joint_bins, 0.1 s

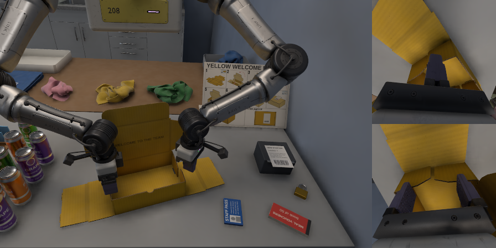R joints 46 29 -90 96 48 -75 -28, 395 -98 82, 0 0 -100, -98 -19 0, 80. L joints 54 38 -101 105 52 -68 -49, 382 157 102, 0 0 -100, 80 -60 0, 0. Torso joints 543. Base. Camera 907 42 664, -80 14 -59, 14 99 6

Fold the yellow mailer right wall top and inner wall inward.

128 128 128 128 128 128 128 217 129 137 120 130 126 136 104 1 128 128 128 128
